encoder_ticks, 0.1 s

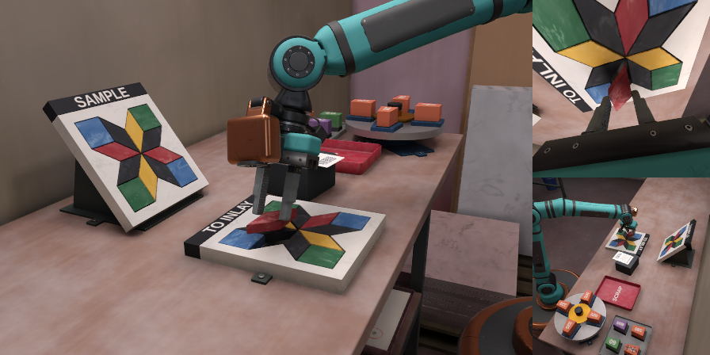R joints -55 5 103 19 59 -57, 401 604 73, -9 36 -93, -97 -25 0, 37. Camera -80 1077 367, 68 -65 -34, -70 -71 -3
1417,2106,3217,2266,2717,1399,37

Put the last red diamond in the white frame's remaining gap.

1412,2113,3227,2272,2708,1379,28
